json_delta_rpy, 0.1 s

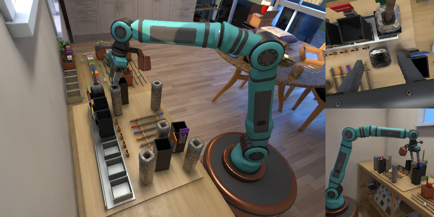R 846 -106 1001, 25 11 -96, 39 -92 0, 63. Camera 696 626 1490, -9 -74 -67, -100 5 8

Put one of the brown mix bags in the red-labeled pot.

{"arm": {"position": {"x": -0.1, "y": 0.1, "z": -10.0}}}
